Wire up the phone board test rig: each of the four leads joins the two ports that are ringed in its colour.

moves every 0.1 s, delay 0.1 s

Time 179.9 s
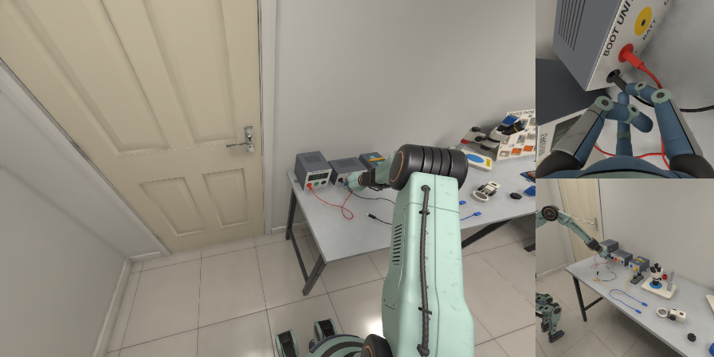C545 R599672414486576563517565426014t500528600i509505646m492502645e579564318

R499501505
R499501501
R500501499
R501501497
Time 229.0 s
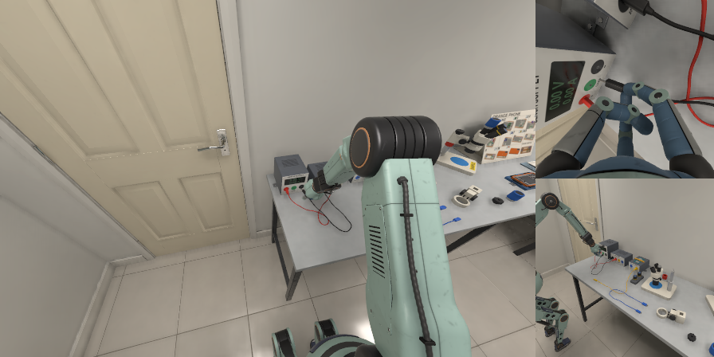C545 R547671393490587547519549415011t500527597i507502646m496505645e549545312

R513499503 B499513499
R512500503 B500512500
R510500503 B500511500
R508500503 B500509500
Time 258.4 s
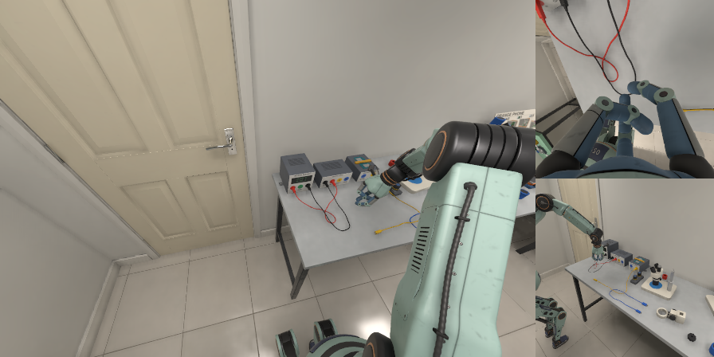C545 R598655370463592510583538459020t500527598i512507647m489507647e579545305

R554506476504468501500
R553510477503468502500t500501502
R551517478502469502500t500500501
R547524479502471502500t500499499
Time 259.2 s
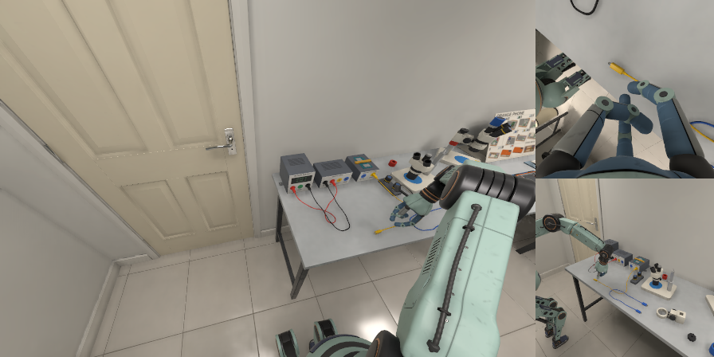C545 R633669353459590488587543525019t500526598i512507647m489507647e604570306

hold
Rt500501501
R499502500500499500500t500501502
R492513499500496500500
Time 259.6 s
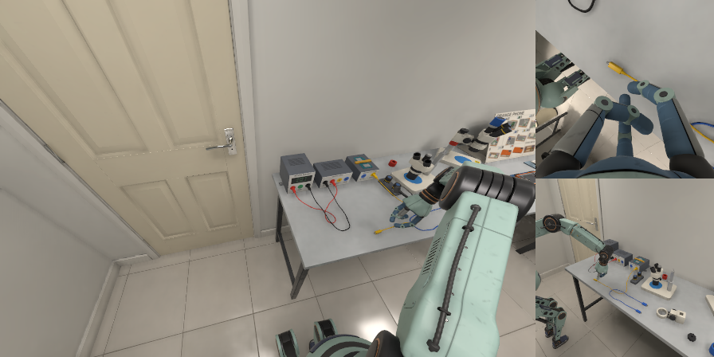C545 R634670353459591488587542525020t500527598i512507647m489507647e605570306

R485522499500493500500
R488517499t500499499
R495506500500498500500t500499499
R500500500
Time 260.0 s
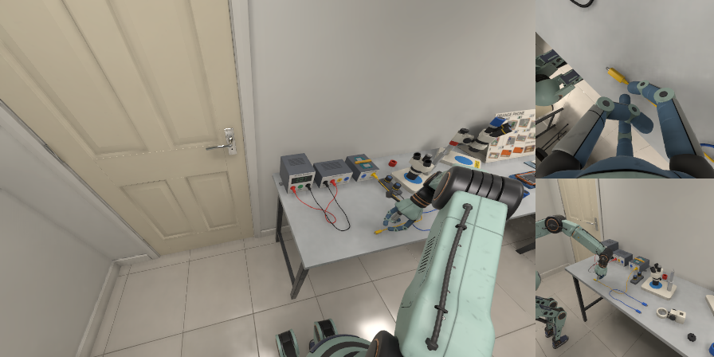C545 R629677352460591486585542531020t500527599i512507647m489507647e603572308

Rt500500499
R500500500
R498501499t500501500
R497502499t500500501
R497502499t500500502
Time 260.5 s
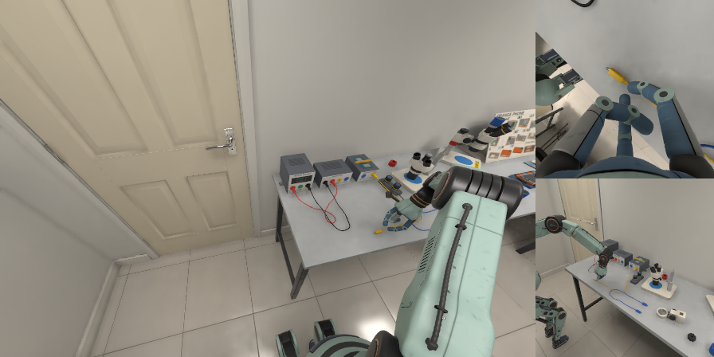C545 R629677352460591485585542531020t500527598i512507647m489507647e603572308

R496503499t500500502
R496503498
R496502498t500500498
R496502499t500499498
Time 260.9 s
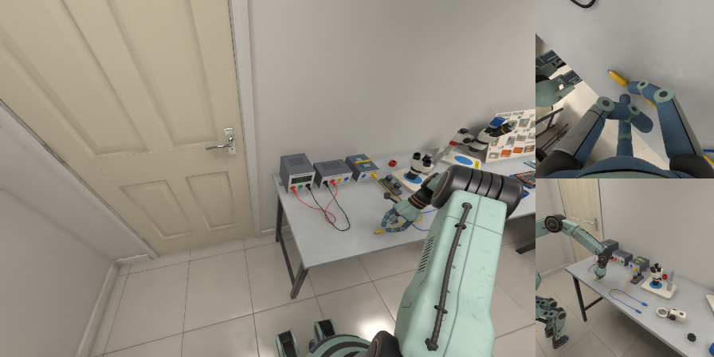C545 R627678351460591486585542531020t500527600i512507647m489507647e602571308

R496503499
R496503498t500500499
R497503498
R498503499t500500501
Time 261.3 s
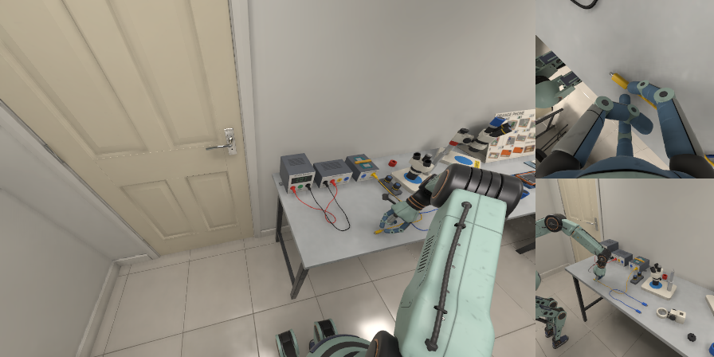C545 R626679351460591486585542531019t500527598i512507647m489507647e601571308

R499504500t500500501
R500504500t500501502
R500504500t500501502
R500505500
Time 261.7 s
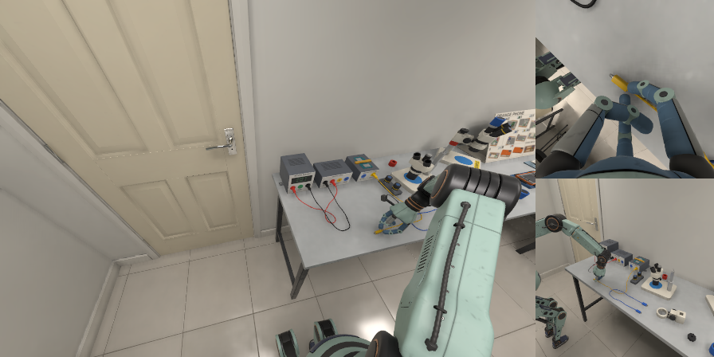C545 R625680350460591485585542531020t500527598i512507647m489507647e601571309

R500505500t500499498
R500504500t500499499
R500504500t500499499
R500500500t500500499i500501500m499501500
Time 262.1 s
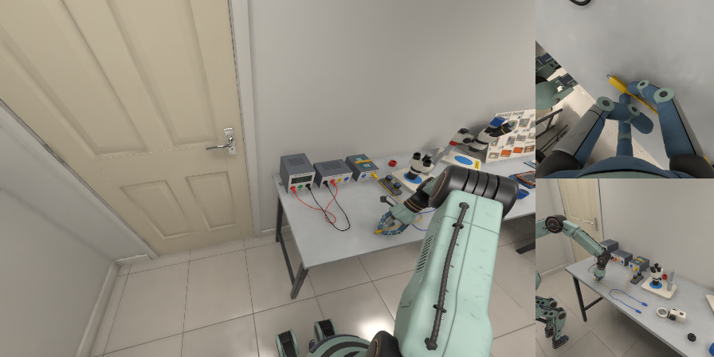C545 R625682350460591485585542531020t500527599i512506647m489506647e602573309

R499499500t500500499
Ri500502501m499502501
Rt500500501i500501500
Rt500501502
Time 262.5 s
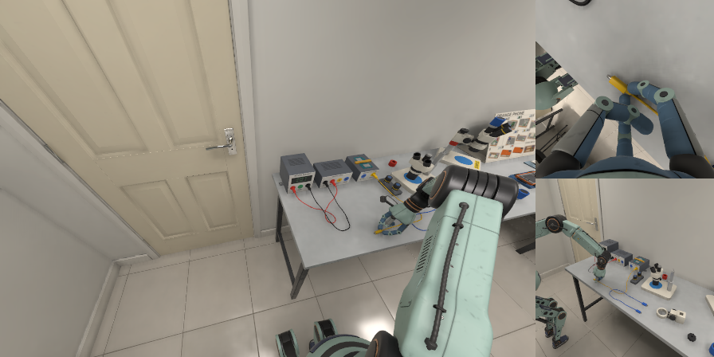C545 R625682351460591486585542531020t500527598i511507647m488507647e602572309

Rt500501502i501500500
Ri495496499m504498500
Rt500499499m505497499
Ri494497499
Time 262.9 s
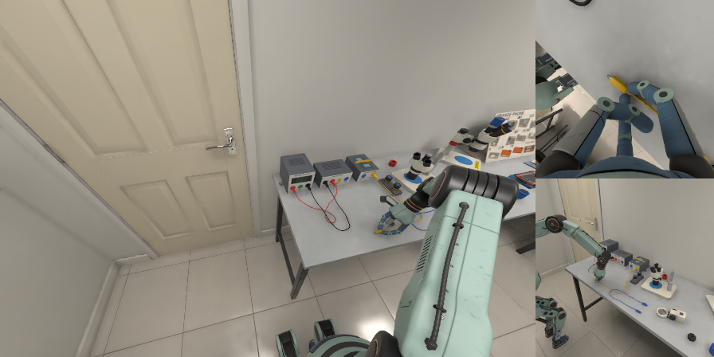C545 R625682351460591486585542531018t500528600i510506646m490506647e602572309

Ri493496497
Rt500500499i492496496m503499499
Ri491496495
Ri491497495
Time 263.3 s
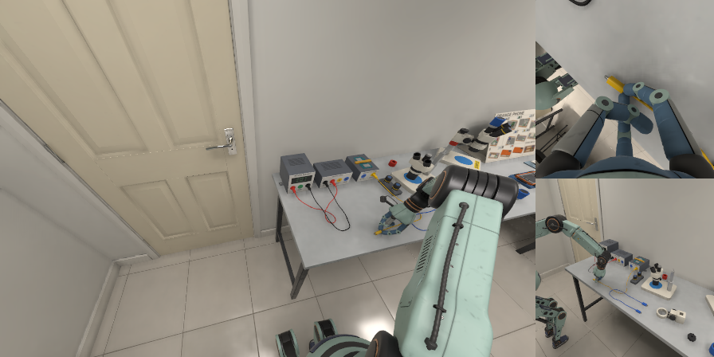C545 R625682350460591486585542531014t500527598i507503646m490504647e602572309

Rt500500501i491498495
Ri491499495
hold
hold
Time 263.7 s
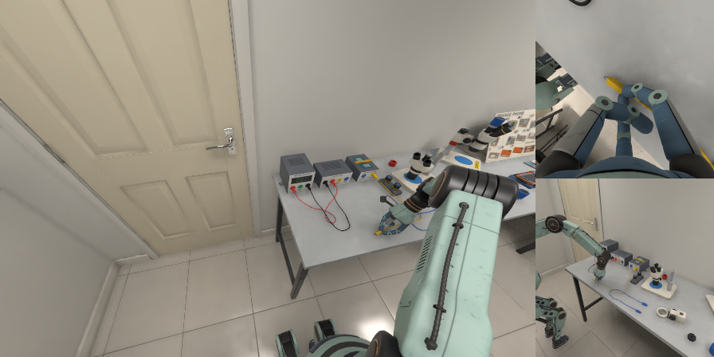C545 R625682350460591486585542531013t500527599i504502644m489504647e602572309

hold
hold
R498488502
R496477506500502500500
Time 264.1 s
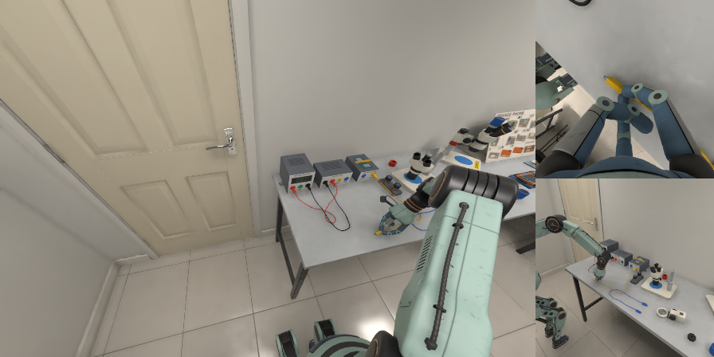C545 R625682350460591485585542531013t500527599i504502644m488504648e602572309

R493473511500511500500
R491476515500521500500
R490480518500526500500
R489485519500527500500
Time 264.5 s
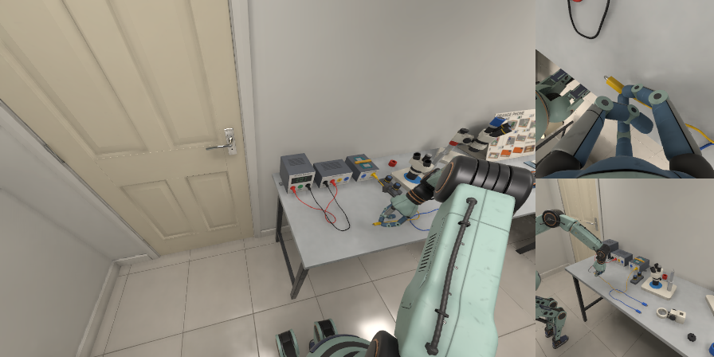C545 R622671356458591494590542513013t500527599i504502644m488504648e599565307

R488489520500526500500
R487491521500526500500
R487493522500527500500
R487494522500527500500
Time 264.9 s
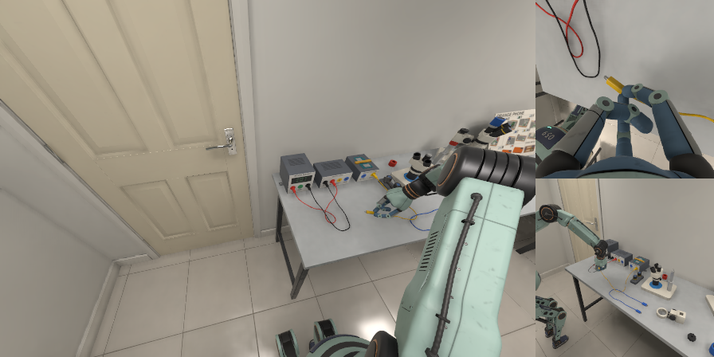C545 R616666366460591511588542476013t500527599i504502644m488504648e595558306

R487496522501526500500
R487498522501526500500
R486499524500527500500
R486501524500527500500
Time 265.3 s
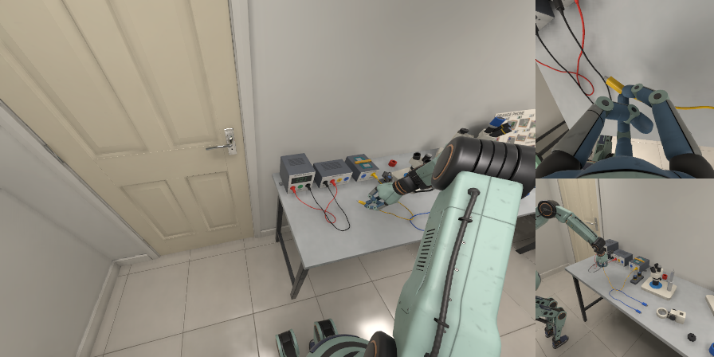C545 R611665376467591526572542444013t500527599i504502644m488504648e589553306

R487502524500527500500
R487503523500526500500
R488504523501526500500
R488506524501525500500
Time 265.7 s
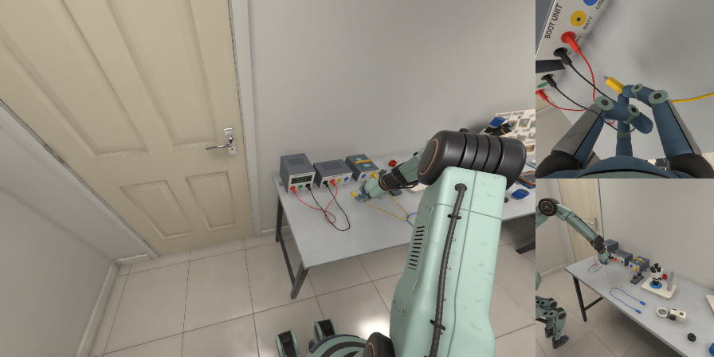C545 R605666387480591537544542420013t500527599i504502644m488504648e582551308

R487510530500520500500
R487514536500514500500
R489512534500508500500
R493505528
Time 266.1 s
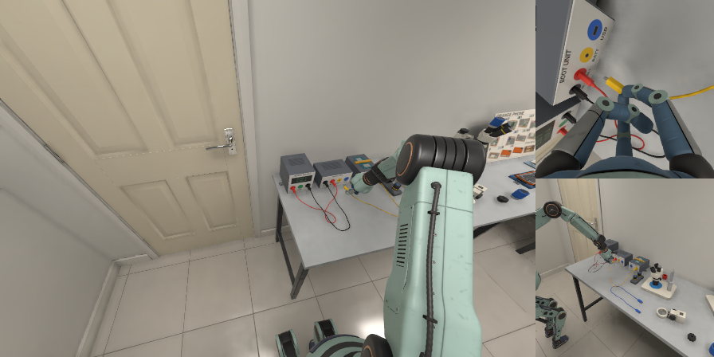C545 R600671400490591541521542412013t500527599i504502644m488504648e577556314

R496501517
hold
hold
hold
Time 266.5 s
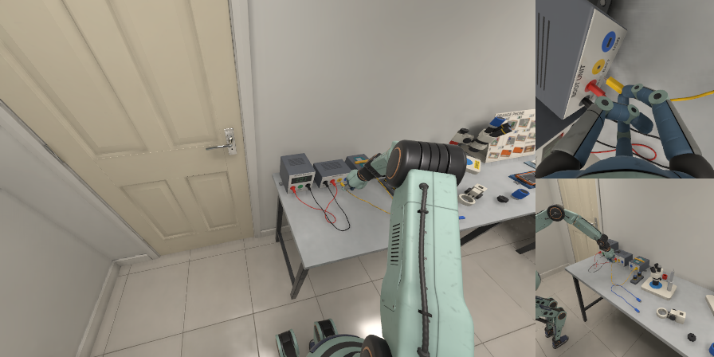C545 R598671407491591541520542411013t500527599i504502644m488504648e576561317

hold
hold
R503501505
R505502509
